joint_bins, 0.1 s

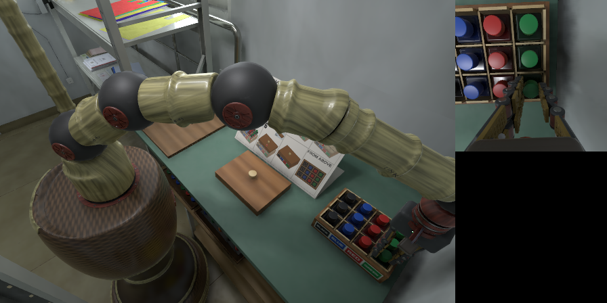R joints 35 55 13 46 0 65 -55, 693 -464 87, 0 0 -100, 34 -94 0, 25. Torso joints 258. Base. Camera 231 -543 715, 23 66 -72, 94 -35 -2

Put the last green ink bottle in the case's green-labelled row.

128 129 128 127 128 128 128 73 128 128 128 128
